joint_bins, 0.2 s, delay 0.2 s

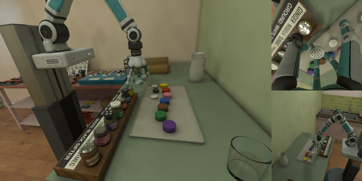R joints 0 33 117 0 29 11, 522 3 144, 1 0 -100, 98 -18 1, 40, tips 0 -27 145, 93 -30 143, 16 23 145, -17 23 145, -98 -32 141. Torso joints 871. Base. Camera 646 -690 390, -19 90 -40, 98 17 -9

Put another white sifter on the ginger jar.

124 126 139 125 121 137 41 128 128 128 128 128 128 128 128 128 128 128 128 128 128 128 128 128 128 128
